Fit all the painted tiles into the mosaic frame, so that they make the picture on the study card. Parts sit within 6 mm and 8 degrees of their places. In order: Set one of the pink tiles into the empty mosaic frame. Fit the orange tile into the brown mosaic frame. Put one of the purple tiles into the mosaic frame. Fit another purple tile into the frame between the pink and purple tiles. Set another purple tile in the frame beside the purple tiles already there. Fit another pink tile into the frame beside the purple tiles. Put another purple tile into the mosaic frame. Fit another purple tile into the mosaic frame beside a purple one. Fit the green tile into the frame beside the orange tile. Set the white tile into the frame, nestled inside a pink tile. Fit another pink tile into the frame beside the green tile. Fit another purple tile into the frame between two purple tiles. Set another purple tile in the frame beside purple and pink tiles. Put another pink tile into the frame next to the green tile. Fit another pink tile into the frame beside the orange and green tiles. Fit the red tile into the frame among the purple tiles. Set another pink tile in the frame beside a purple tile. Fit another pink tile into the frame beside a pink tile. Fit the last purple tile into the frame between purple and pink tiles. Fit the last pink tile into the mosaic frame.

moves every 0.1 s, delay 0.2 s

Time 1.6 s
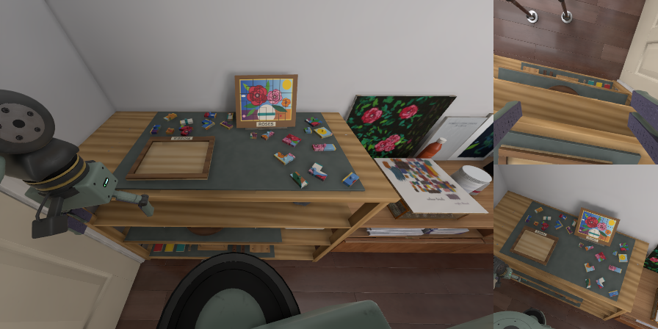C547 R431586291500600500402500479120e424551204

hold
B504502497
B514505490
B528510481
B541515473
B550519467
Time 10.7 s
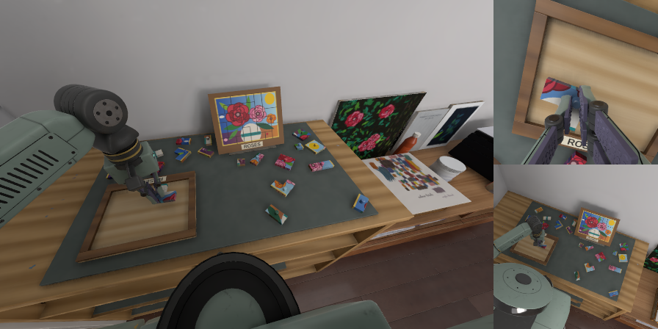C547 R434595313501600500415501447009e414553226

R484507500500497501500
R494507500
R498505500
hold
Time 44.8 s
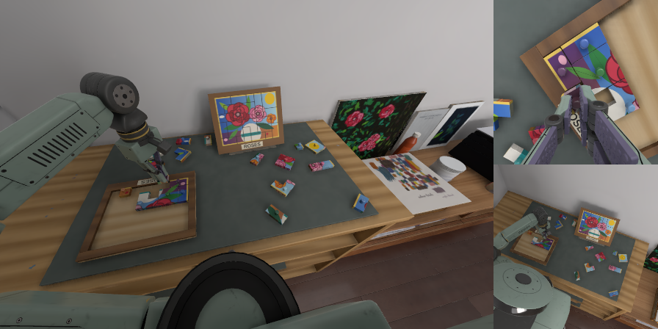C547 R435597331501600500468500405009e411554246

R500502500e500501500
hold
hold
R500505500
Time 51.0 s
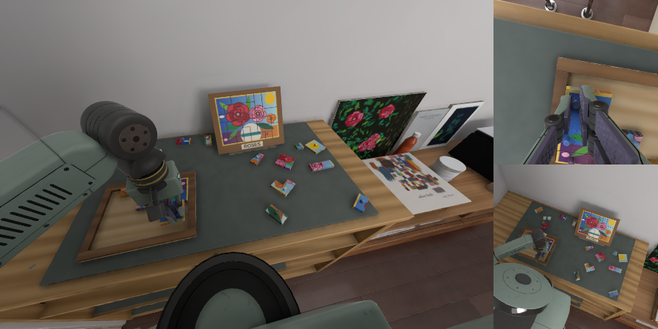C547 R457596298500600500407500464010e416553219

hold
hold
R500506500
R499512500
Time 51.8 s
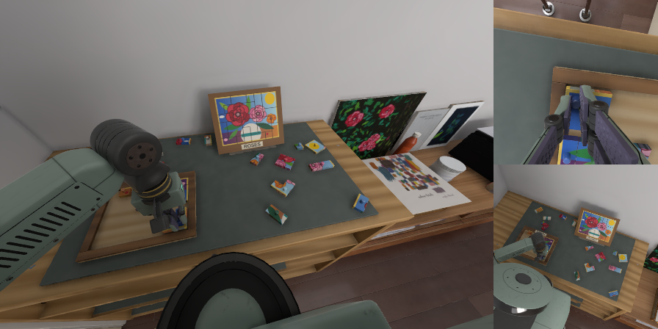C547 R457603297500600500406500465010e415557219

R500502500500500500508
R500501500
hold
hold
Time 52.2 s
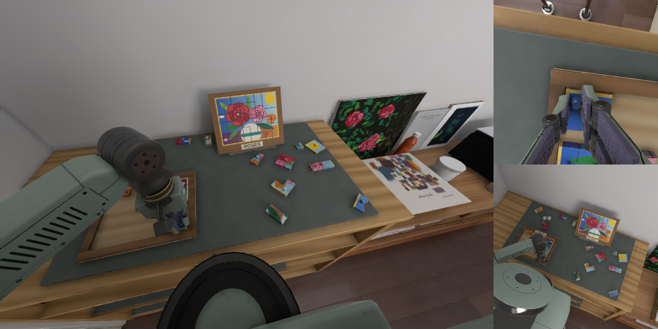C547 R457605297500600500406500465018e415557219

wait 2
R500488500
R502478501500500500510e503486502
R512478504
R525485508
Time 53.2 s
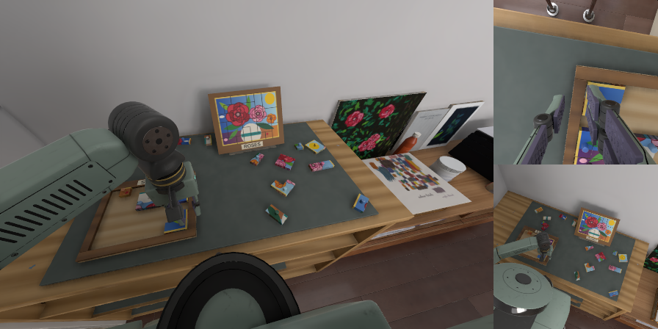C547 R471596302499600500407499464028e416543236

R566501513500498499500e507503595
R565501511e519503593
R566501509500499499500e531507594
R567502507500498499500e542508590
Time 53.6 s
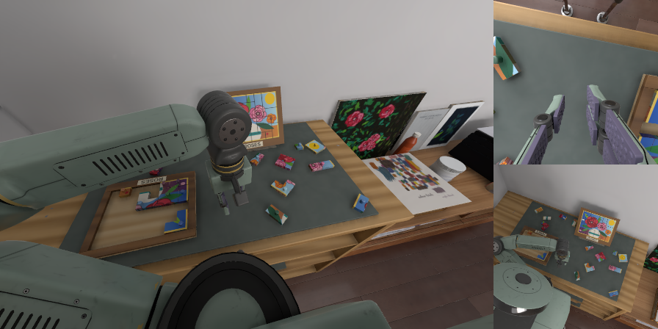C547 R499596308499600500407499462028e420541274

R567503505e551506580
R567502505501498499500e559505570
R567502505e563503559
R566503505500498499500e566509551
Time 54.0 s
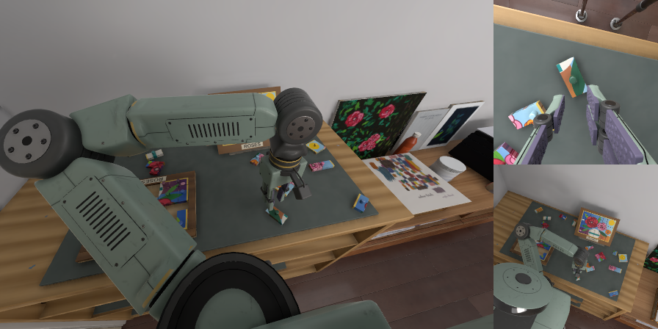C547 R527597311499600499408499460028e442542310

R566503505e567505540
R566503505501499499500e566501530
R564502506501498499500e566510526
R560502506e561512519
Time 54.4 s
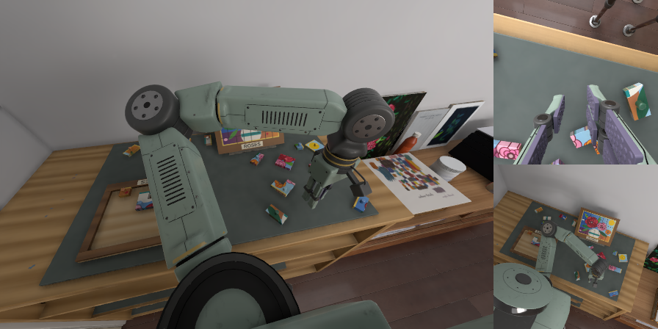C547 R556598313499600499409499458028e471543328

R555503506500499499500
R549502504501499499500
R535501503
R521501503
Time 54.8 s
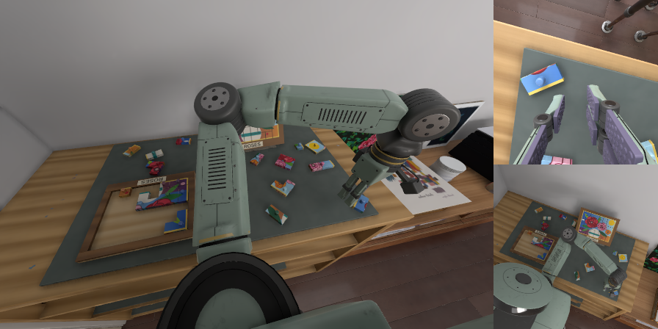C547 R581599315499600499410499456028e496546333

R510501503500499499500
hold
R500500501500500499500
hold
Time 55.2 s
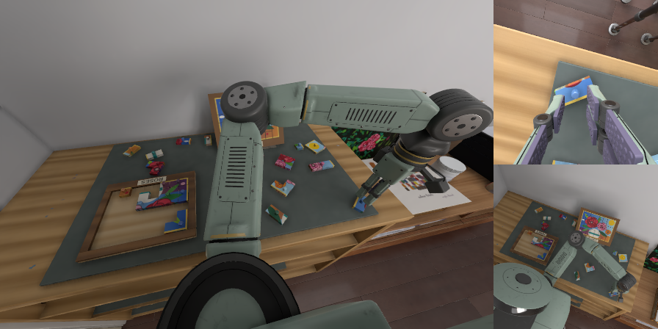C547 R589599316499600500411499455028e501546333

R500502500
R500508500
R499514500
R499515500
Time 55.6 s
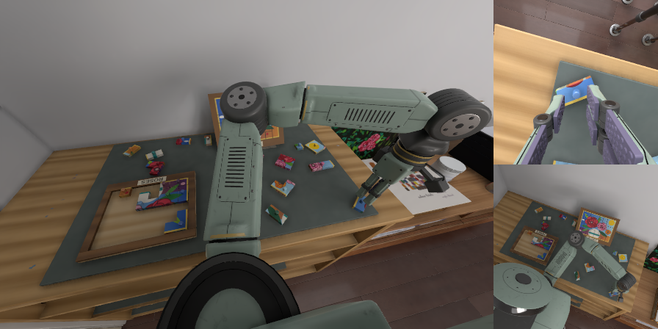C547 R589599316500600500411500455028e501547333

R500514500500500500472
R500510500
R500505500
hold
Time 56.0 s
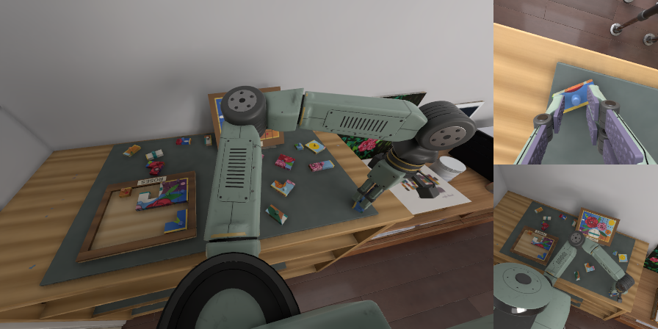C547 R589606316500600500411500455024e501549334

hold
R500500500
hold
R500498500
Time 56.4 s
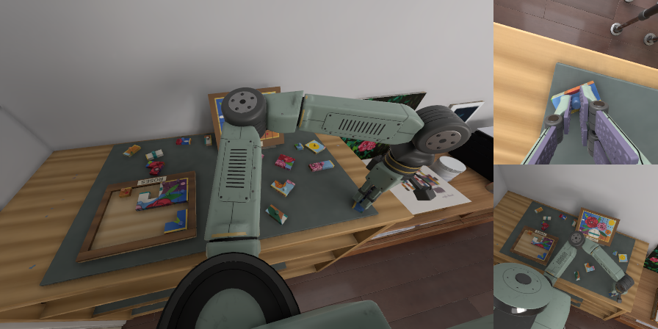C547 R589606316500600500411500455009e501549334

R500488500
R498478499500499500500
R487477499500494500500
R474482499500487500500
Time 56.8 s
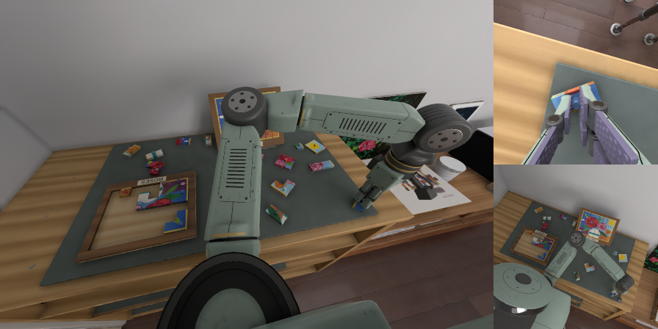C547 R589603316500600500411500455009e500547333

R455488498500479500500
R440494496500472500500e441500492
R434498495499469500500e436510490
R433500496499468501500e433507483
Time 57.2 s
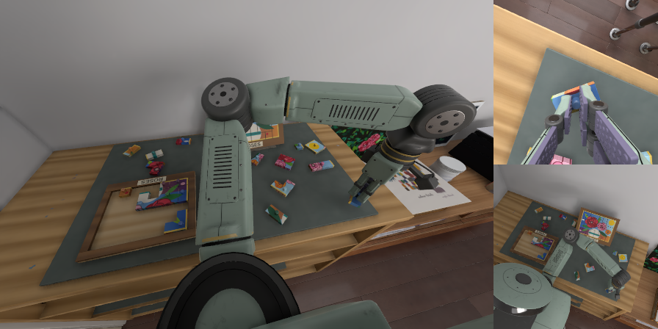C547 R574596315501600501424501435009e482544331

R434500496499468501500e433501473
R434500495499468501500
R433501495499468501500
R432501495499468501500
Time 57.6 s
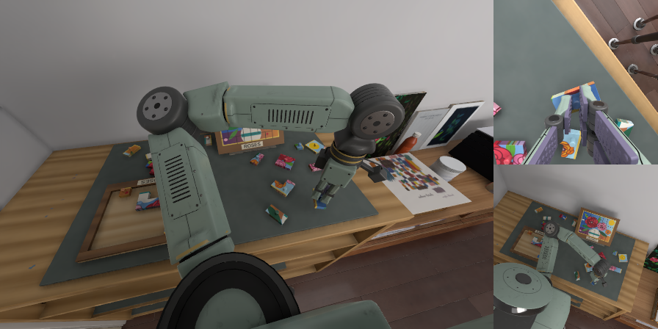C547 R546596313501600501462501407009e452546319

R435500494499469501500e440500438
R435500493499469501500
R435500493500469501500
R434500492500468501500
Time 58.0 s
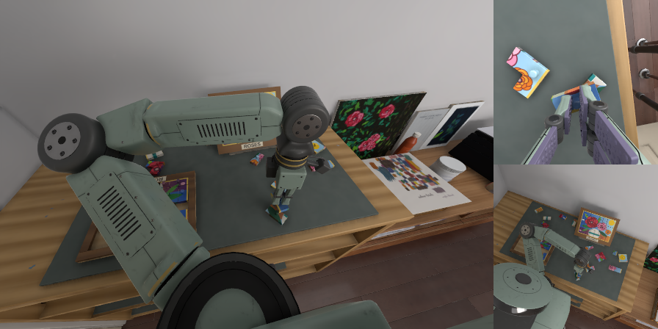C547 R517596310501600500508500400009e425548293

R433500490499467501500
R432500488499467501500
R435500487500469501500e488515417
R435500486500469501500e503494407
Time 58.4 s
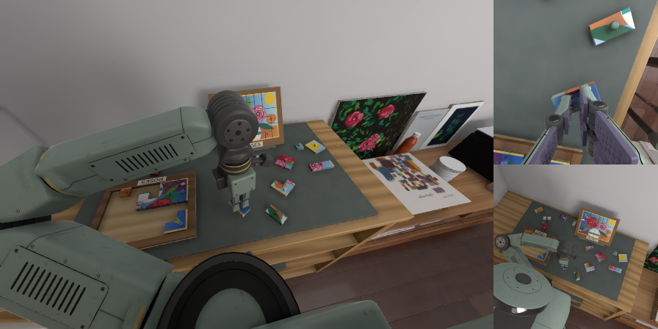C547 R489596306501600500553500415009e411557259

R438500485499470501500e518474408
R439499484500470501500e522483421
R444500484500472501500e517501443
R448501485500475501500e515506458
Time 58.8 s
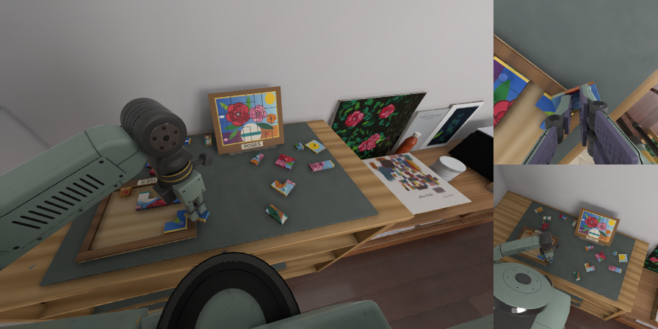C547 R461596300501600500585499448009e415552221

R459501488500480501500e515497469
R471502492500486501500e516486477
R484505496500492501500e511488488
R494507499500497500500
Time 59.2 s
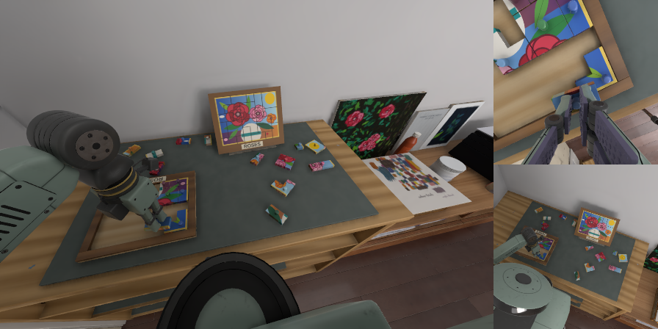C547 R442596294500600500598500479009e422551207

R498505500
hold
hold
R500505500500499500500
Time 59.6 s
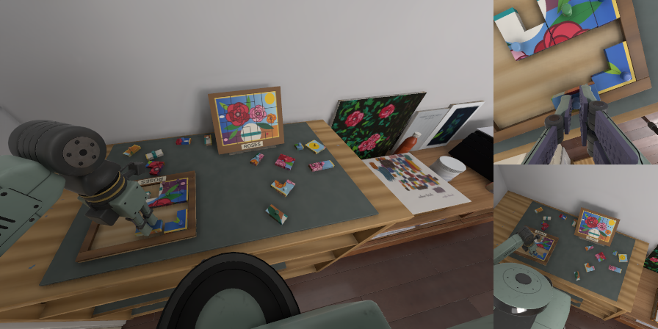C547 R439598293500600500599500484009e423551205

R500511500500498500500
R500512500500498500500
R499511500
R499509500
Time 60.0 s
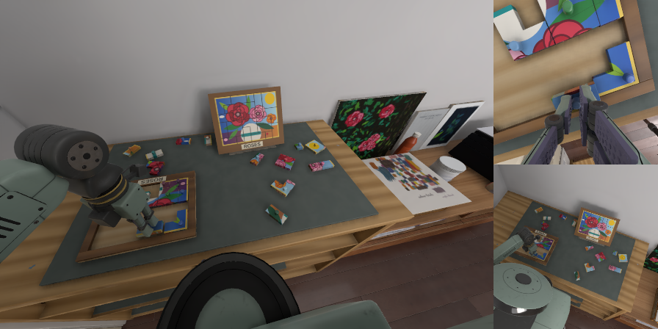C547 R439601293500600500599500486009e423552205

R500506500500500500510
R500503500500500500509
hold
hold
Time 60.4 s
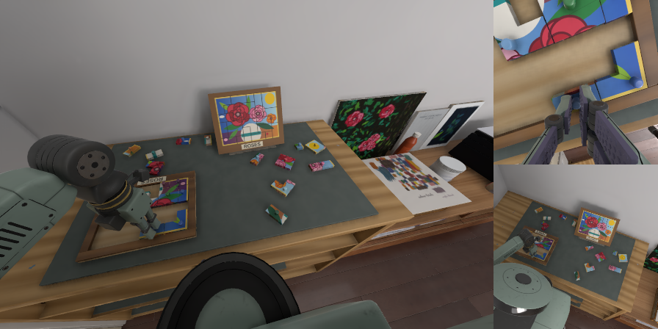C547 R439605293500600500599500486013e422553205

hold
hold
R500488500
R502477500500500500510
R512479503
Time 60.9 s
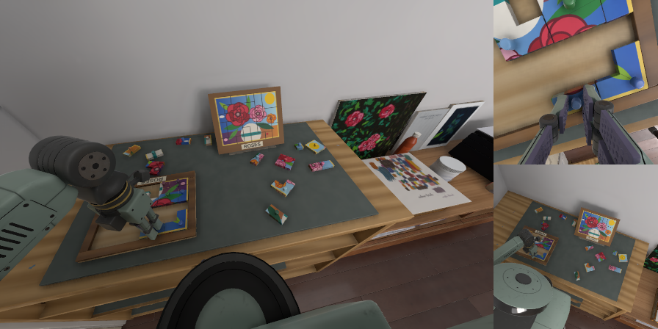C547 R439604293500600500599500486018e423553205

R524486507
R540493512500499500500
R554497516500498500500
R560499518e486486548
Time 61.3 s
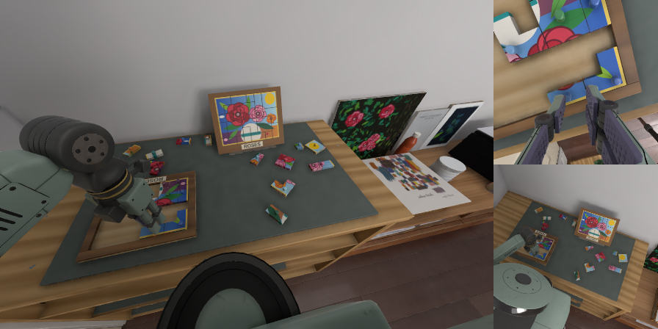C547 R446596295500600500599500487028e422546210

R560500517500498499500e480500560
R562501517e482503572
R560501515500498499500e490501577
R562502512e498499582
